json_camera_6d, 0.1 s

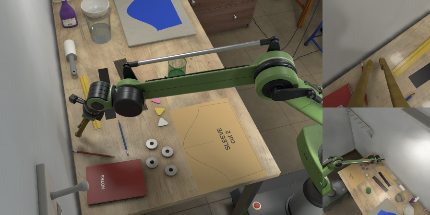R -316 87 1312, -43 49 76, 15 -79 60, 20. Camera 1163, 0 -60 -80
{"arm": {"position": [-0.316, 0.087, 1.312], "rotation": [-0.889, -0.373, -0.266, 0.152, -0.787, 0.598], "gripper": 0.020}}

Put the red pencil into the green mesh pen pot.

{"arm": {"position": [-0.315, 0.106, 1.301], "rotation": [-0.886, -0.377, -0.271, 0.152, -0.786, 0.599], "gripper": 0.020}}
